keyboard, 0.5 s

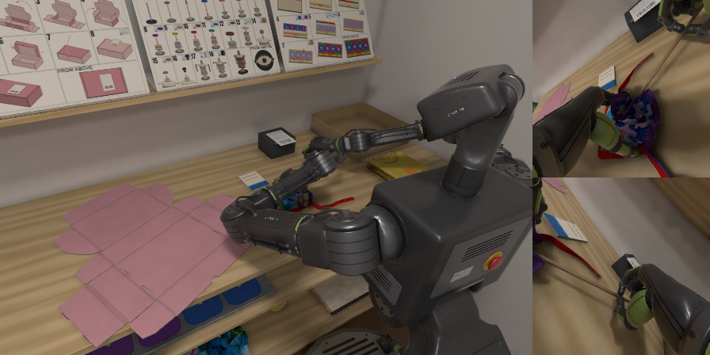R 187 676 1099, -27 91 32, -81 -40 43, 0, tips 19 37 106, 22 52 108, 7 45 63, -10 42 56, -22 42 51. L 106 700 902, -3 100 3, 72 4 -69, 95, tips 15 8 123, 21 -97 127, 4 -106 125, -12 -107 122, -28 -104 102. Base. Camera 1466, 1 57 82, 100 -2 0

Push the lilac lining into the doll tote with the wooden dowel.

R> a3 s9 L> index 1 -7 -2
